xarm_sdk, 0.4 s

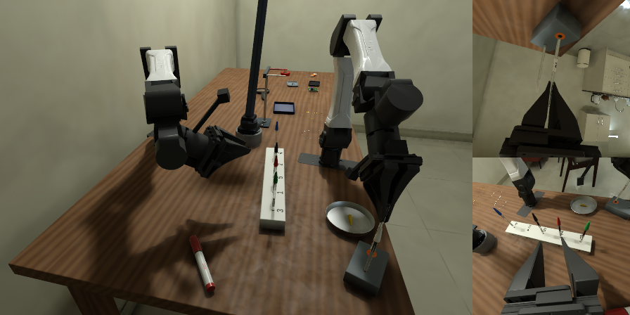R 343 95 171, -50 68 -55, 80 59 0, 36. L 435 402 126, 79 21 -58, -26 97 0, 5. Camera 882 276 483, -80 -30 -52, -34 94 -1
right.set_servo_cartesian([343.3, 95.2, 171.2, 179.5, -56.9, 126.9])
right.set_gripper_position(403)
left.set_servo_cartesian([434.7, 401.6, 126.1, -179.7, 54.7, -164.8])
left.set_gripper_position(53)

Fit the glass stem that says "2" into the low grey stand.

right.set_servo_cartesian([343.2, 95.2, 171.0, 179.5, -56.9, 126.9])
left.set_servo_cartesian([438.0, 403.1, 123.8, -179.9, 55.3, -165.2])
left.set_gripper_position(0)
